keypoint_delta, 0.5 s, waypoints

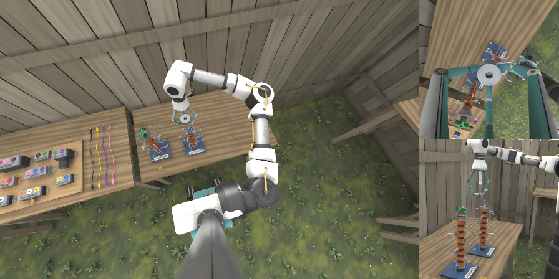R -140 798 432, 0 100 0, 23 1 -97, 53, tips 0 -33 199, 28 17 199, -28 17 199. Base. Camera 1163, 0 93 36, 100 0 0

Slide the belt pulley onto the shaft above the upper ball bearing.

R518502466505501484497499513t500509498i487493497m513493497 B500500500
